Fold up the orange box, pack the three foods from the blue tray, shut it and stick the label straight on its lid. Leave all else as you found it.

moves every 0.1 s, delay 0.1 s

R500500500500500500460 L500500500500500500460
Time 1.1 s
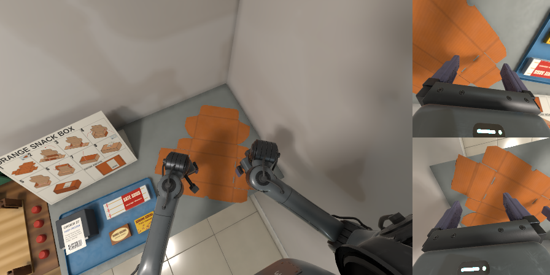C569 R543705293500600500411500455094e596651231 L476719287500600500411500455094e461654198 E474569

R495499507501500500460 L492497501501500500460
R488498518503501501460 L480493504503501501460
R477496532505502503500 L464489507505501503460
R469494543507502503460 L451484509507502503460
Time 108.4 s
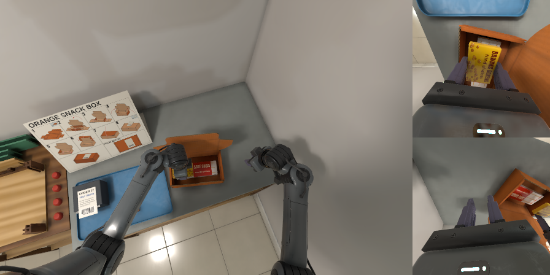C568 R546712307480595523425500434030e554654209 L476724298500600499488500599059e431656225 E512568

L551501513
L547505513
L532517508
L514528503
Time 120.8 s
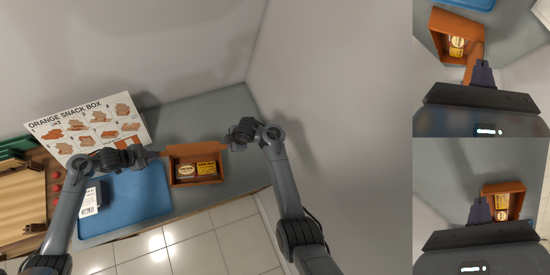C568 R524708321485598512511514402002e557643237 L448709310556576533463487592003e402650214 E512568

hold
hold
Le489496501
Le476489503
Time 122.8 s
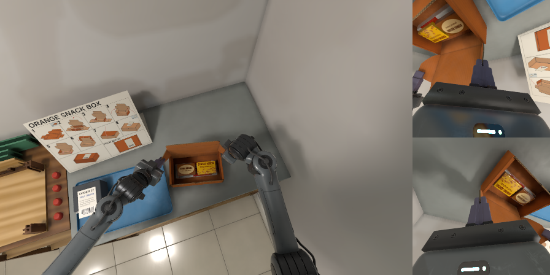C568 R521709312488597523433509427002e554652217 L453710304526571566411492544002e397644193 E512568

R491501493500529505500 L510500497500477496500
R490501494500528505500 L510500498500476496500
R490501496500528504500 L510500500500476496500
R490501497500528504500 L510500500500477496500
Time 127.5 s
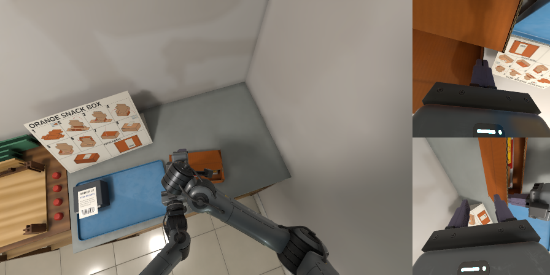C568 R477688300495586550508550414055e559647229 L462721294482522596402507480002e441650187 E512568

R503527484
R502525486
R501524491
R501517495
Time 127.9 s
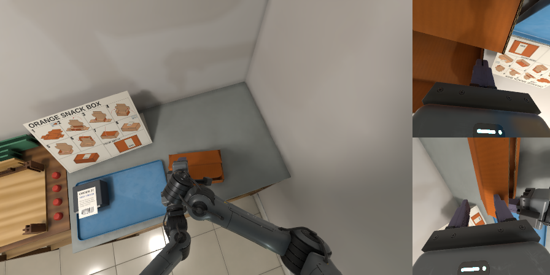C568 R477698295495586550509550414055e561648229 L462722294482521596402507480002e442651187 E512568

hold
hold
R501504498
hold
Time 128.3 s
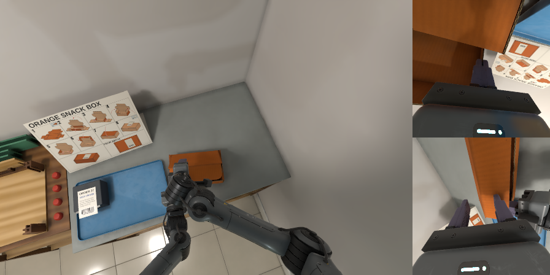C568 R477701294495586550509551414055e562648228 L462722294482521596402507480002e442650187 E512568

L500498501500500500516
hold
hold
L500499501
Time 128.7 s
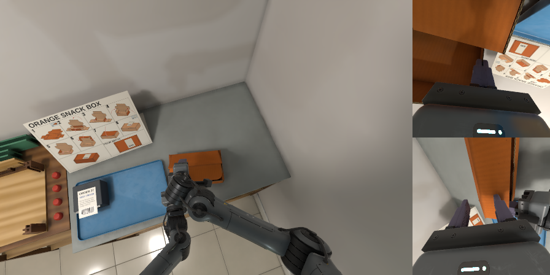C568 R477701294495586550509551414055e561648228 L462721294482520596402508480004e442650187 E512568

hold
hold
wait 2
L500499493499502501500
L501496481499504503500
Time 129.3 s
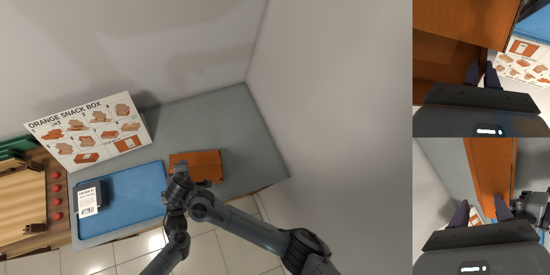C568 R477702294495587550509550414055e561648228 L462721294482521596402507480018e442650187 E512568

L495496477494506502496
L487497484485507497500
L480498493478508493492
L480499498475507492500
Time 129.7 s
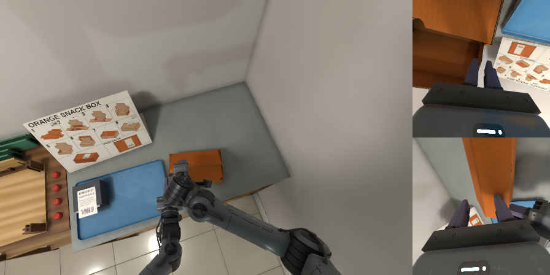C568 R477702294495587549509550414055e561648228 L460720287490532594401506487018e430647178 E512568

L480499500475507492491e452489498
L481499501475507491500
L480499503474506491500
L481501505474506491500
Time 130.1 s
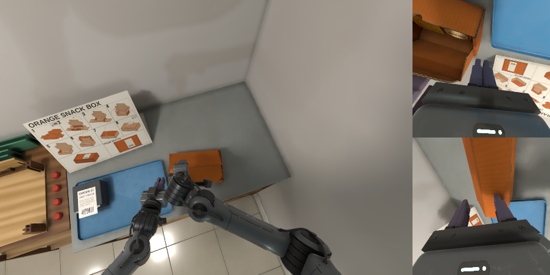C568 R477701294495587550509550414055e561648228 L451719286506565576401516495006e409642176 E512568

L484504511476507490494e453496542
L487507519478506490500e456499560
L488511528480505491500e471504570
L493517539481505490500e495512575
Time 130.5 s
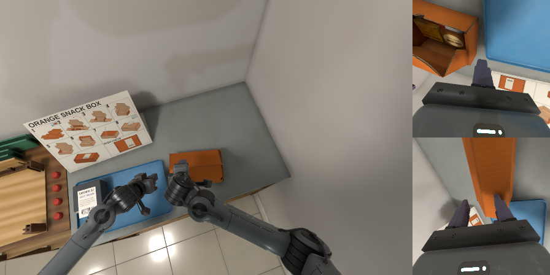C568 R477701294495587550509550414055e561648228 L444720291523585547404528496000e389640193 E512568

L497521547482504489500e515515580
R501502500 L502519549484504489500
R502504498 L503517545485504490500
R502505497 L507517538488503491500e525495572
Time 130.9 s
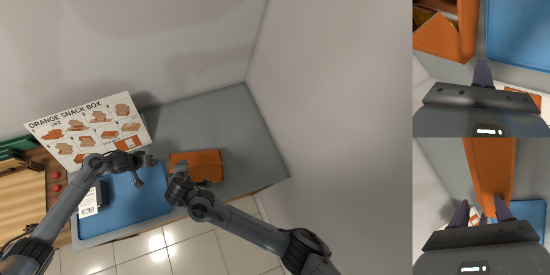C568 R477702294495587550509550414055e561648228 L442729309539590522409541494000e392645226 E512568

R502505498 L512516531491502493500e524489565
R501505498 L516516522493502495500e526487554
R502505497 L522515513496501498500e525493534
R502505497 L527516504
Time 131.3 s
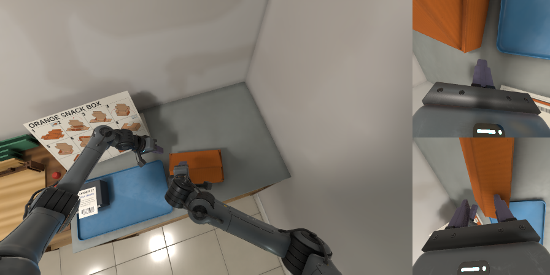C568 R477703292495587550509550414055e562648227 L447736324550586506414550491000e403641255 E512568

R502506496 L529516499
R502506496500500500500 L525513497
R501505497 L516507491
R501507498499500500500 L507504487
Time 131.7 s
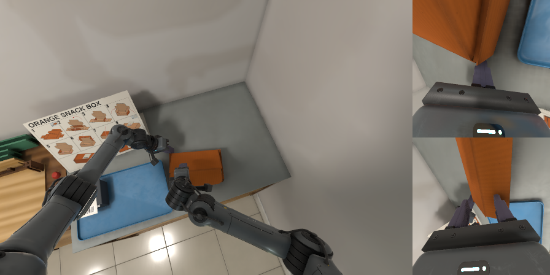C568 R477705291495587550509550414055e563648227 L459742325550586505414550491000e413641260 E512568

R500514501497500500500 L501501492
R499518505496500500500 L501501495
R499519507496500500500
R499519508496500500500
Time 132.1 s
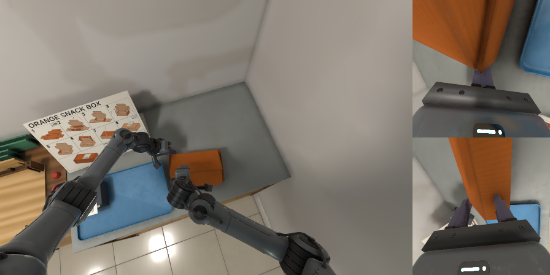C568 R478711291495589546510546412056e560649224 L460742322550587506414550490000e412643256 E512568

R499519511495501500500
R498517512495501500500
R498517511495500500500
R499518507496500500500
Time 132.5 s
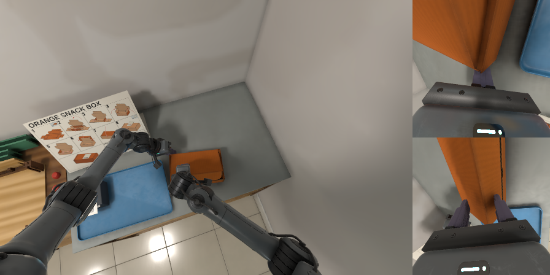C568 R477718294496593537510537408056e553650223 L460742322550587506414550490000e412643256 E512568

R500519502
R500516499
R500508499
R500504500501501500497
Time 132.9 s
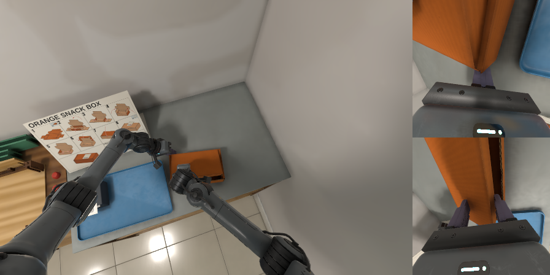C568 R477726295496594533510534406056e549650223 L460742322550587505414550490000e412643256 E512568

R500502500500501500508
hold
hold
R500502500
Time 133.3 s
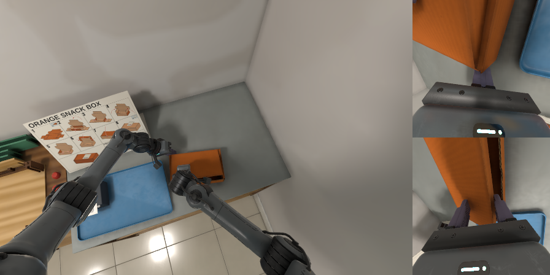C568 R477726295497594535510535407054e549650223 L460742322550587505414550490000e412643256 E512568

hold
hold
R501501497494499500513
R502501494488497499526
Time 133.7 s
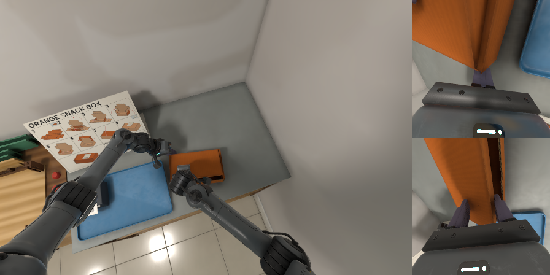C568 R477726294497594533511533406062e549650223 L460742322550587505414550490000e412643256 E512568

R502500493487498499500
R501500492489500499500
R500501493493500499500
R500502496e501497506
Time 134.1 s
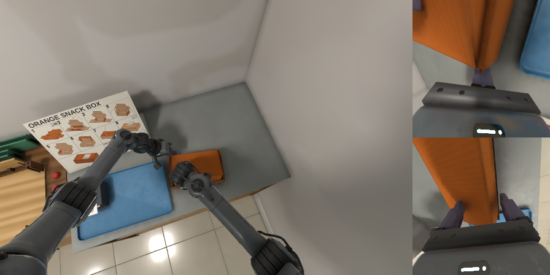C568 R478726292498599517513517402081e543650222 L461743321550587505414550490000e412643256 E512568

Re506496511
R501502499499500500511e505496511
R501502496498501500500e501497505
R502504493496501500500 L499500500
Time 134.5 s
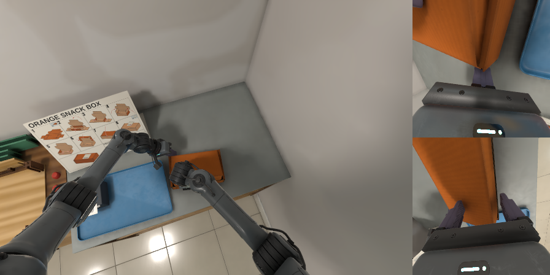C568 R478726291498599516514516402081e544649225 L460743321550587505414550490000e412643256 E512568

R502507493496500500500 L491494503
R501509495497500499500 L480487506500499500500
R500511498 L466478510501499501500
R500512498 L458472508502501503510
